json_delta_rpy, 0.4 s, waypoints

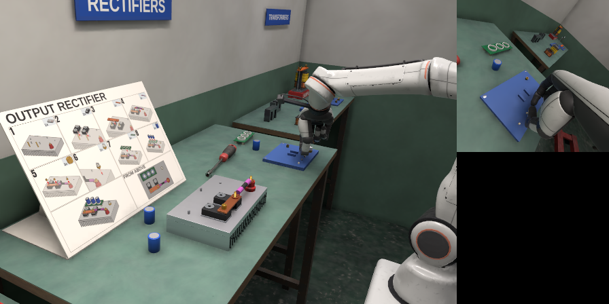R 484 -220 30, 0 -1 -100, 32 -95 1, 0, tips 25 53 154, 27 79 156, 9 64 89, -14 60 79, -31 59 72. Base. Camera 155 950 476, 43 -83 -36, -88 -48 6

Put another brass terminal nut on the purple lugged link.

{"arm": {"position": {"x": 1.4, "y": 18.1, "z": 37.5}, "rotation": {"roll": 0.0, "pitch": 0.1, "yaw": 7.6}, "thumb": {"thumb_x": 0.6, "thumb_y": 4.5, "thumb_z": -2.1}, "index": {"index_x": 0.4, "index_y": -3.1, "index_z": -2.2}, "middle": {"middle_x": 0.0, "middle_y": 0.0, "middle_z": -0.1}, "ring": {"ring_x": -0.2, "ring_y": 0.3, "ring_z": -0.4}, "little": {"little_x": 1.0, "little_y": 0.0, "little_z": 0.5}}}
